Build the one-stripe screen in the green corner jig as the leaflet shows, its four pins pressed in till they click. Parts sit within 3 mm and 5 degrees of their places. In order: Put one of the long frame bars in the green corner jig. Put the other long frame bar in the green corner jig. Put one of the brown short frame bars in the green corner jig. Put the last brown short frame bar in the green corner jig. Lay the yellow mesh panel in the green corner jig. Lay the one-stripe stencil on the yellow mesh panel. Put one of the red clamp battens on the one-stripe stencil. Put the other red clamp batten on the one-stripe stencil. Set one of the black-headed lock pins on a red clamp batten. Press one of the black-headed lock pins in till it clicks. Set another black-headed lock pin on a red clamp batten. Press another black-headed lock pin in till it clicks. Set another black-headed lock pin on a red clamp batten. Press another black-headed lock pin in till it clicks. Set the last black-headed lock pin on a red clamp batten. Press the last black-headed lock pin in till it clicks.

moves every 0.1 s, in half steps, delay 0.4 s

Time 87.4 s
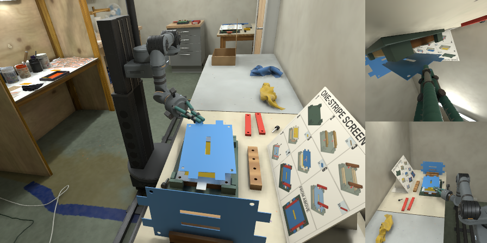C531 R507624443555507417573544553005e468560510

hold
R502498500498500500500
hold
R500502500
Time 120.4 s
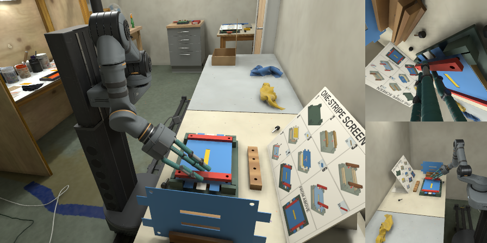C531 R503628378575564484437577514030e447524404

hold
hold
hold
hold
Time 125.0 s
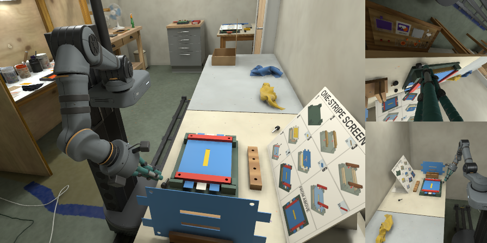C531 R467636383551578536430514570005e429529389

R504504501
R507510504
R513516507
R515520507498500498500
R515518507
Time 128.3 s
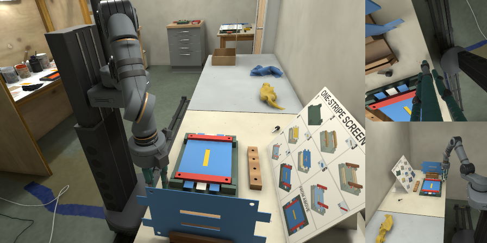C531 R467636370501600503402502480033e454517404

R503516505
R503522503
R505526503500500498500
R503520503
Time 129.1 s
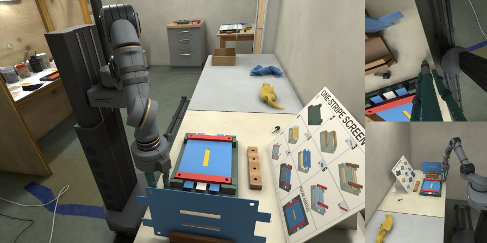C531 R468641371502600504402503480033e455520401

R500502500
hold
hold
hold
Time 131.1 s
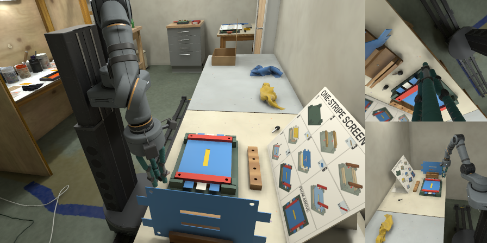C531 R470626372512599505405510531020e449511408

R510492509528570492500
R510492509530568493500
R510492510533568491500
R510492510535568491500
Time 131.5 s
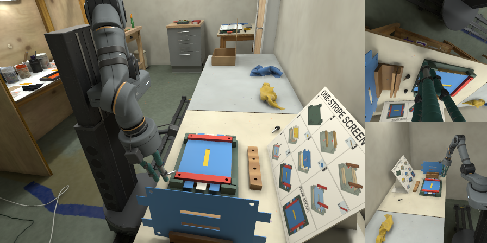C531 R472625374524596514435505576020e446513405

R510492509539566492500
R510492509543566491500
R512492509545566492500
R510490509547566492500
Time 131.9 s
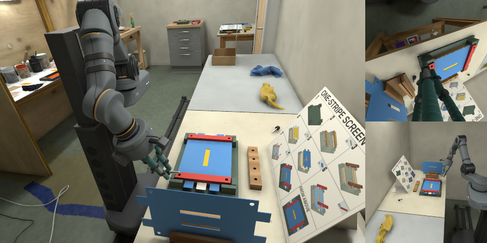C531 R474623376539590521482485597020e441515402

R510490509549564491500
R510490509554562490500
R512490509558560491500
R513490507560560489500
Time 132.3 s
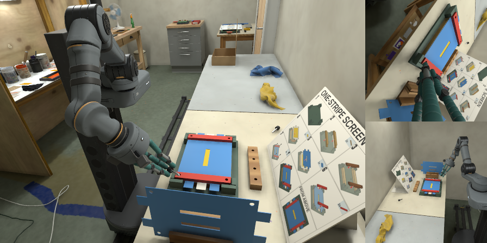C531 R477621378558577526532449580020e435519397

R511488507562558488500
R509488506567556486500
R510488509571554487500
R511488507573552486500
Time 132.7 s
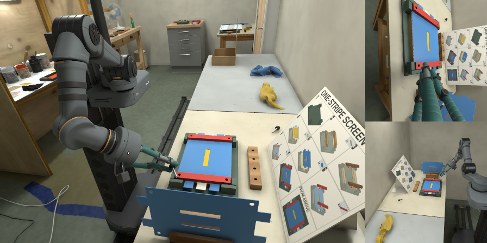C531 R480619379574562526552423537020e427524393

R511490507575550484500
R509492504576546482500
R507496504571540483500
R505506503558532487500
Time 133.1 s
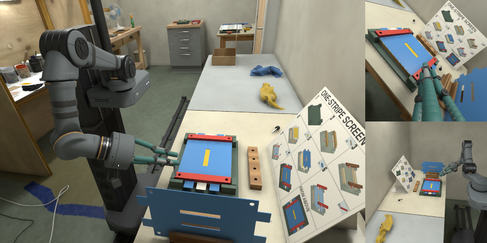C531 R482616381589541519545416470020e419531389

R503514503543522489500
R502516502526510494500
R502516500511504498500
R502510500502500500500
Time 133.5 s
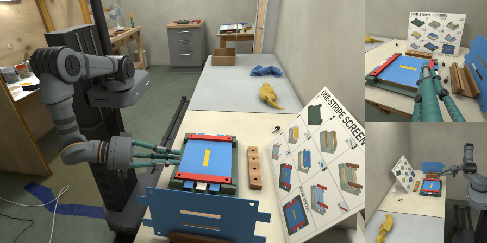C531 R484616382597522505517444419020e413541386

hold
hold
hold
R500502500
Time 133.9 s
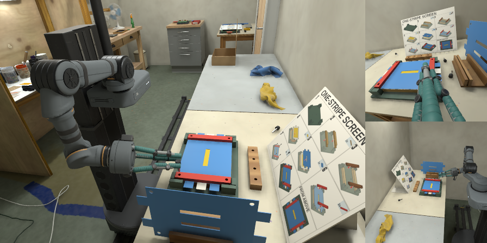C531 R484619382598519504513451414020e412546385

R498508502502500500500
R498512502504502501500
R498512500
R500510500
R500510500
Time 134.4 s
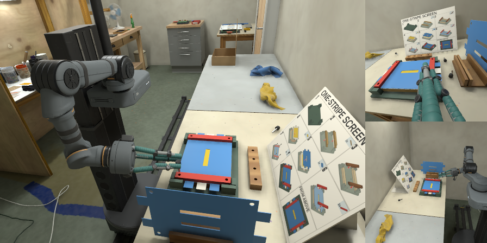C531 R484619382598519504513451414020e412547384

R500510500
R500512500
R500512500
R500510500
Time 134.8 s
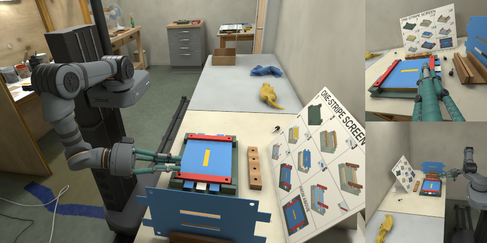C531 R483622382598520504513453413020e412549384

R500510500500500502500
R500512500499500504500
R500512500499500506500
R500514500499500512500
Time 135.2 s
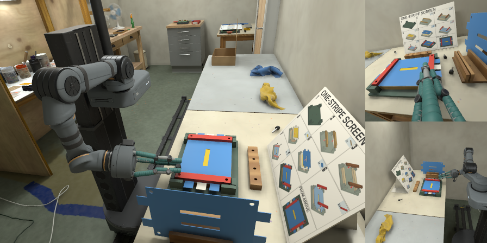C531 R484624382598520504513453413020e412551383

R500516500500498516500
R500514500499498514500
R500514500500500510500
hold
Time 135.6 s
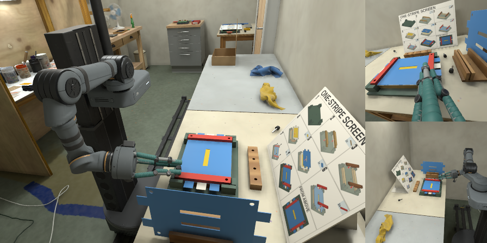C531 R484626382598522503514452413020e412551384

R500500500500498498500
hold
hold
hold
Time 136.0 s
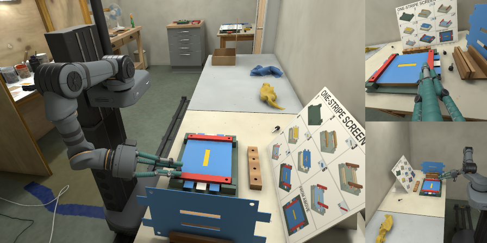C531 R484627382596528504517454413020e414548384

hold
hold
R500500500500500498510
hold
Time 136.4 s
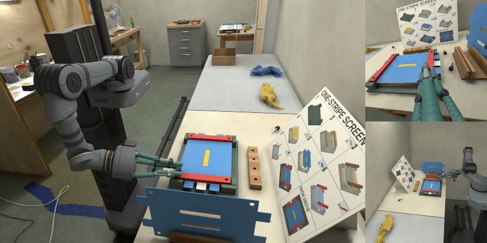C531 R484627382596527504517453413020e413548384

hold
hold
hold
hold
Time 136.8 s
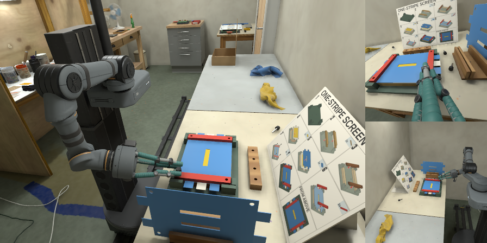C531 R484627382596527505517453413025e413549384

R500498500499500506500
R502492500499502520500
R506486501498500536500
R508482502497500549500
R506482501498500547500
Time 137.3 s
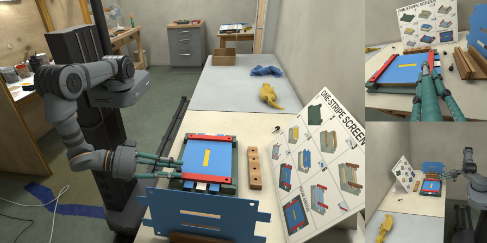C531 R484627382596527504517453413030e414548384

R504486501498500536500
R502492498499500522482
hold
hold
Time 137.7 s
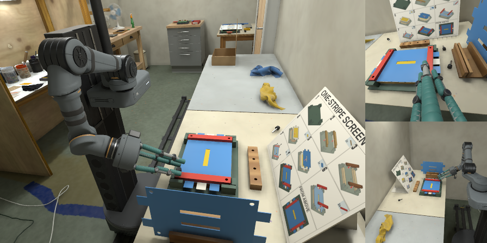C531 R485624382585553503529459414030e425525394

R498500500
hold
hold
R500504500500500500487
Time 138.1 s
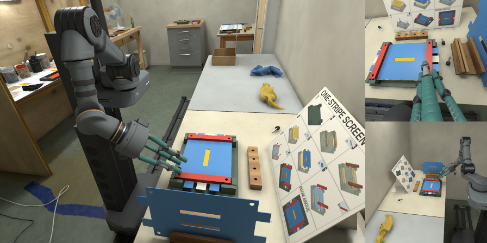C531 R485623382577564503534463414024e430519399

R500510500
R500516500
R500518500
R500520500
